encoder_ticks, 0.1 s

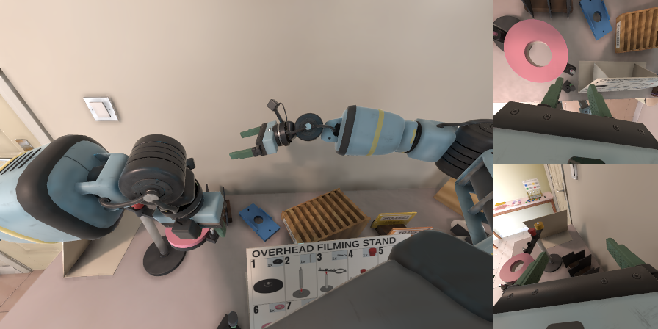R joints 118 61 -106 106 -58 19 -33, 559 -179 407, 56 75 -36, 82 -57 10, 110. L joints 104 16 -79 116 -93 88 73, 348 -33 324, 13 -23 -97, -45 -88 15, 47. Torso joints 500. Base. Head -21 35. Camera 119 -32 654, 76 -30 -58, -36 -93 0
3394,2737,838,3259,1393,2266,1669,110,3226,2234,1149,3367,992,3048,2882,47,500,0,0,2048,1807,2448

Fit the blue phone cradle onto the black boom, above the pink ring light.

3517,2715,630,3299,1228,2194,1903,110,3194,2260,1140,3447,933,3000,2844,47,500,0,0,2048,1807,2448
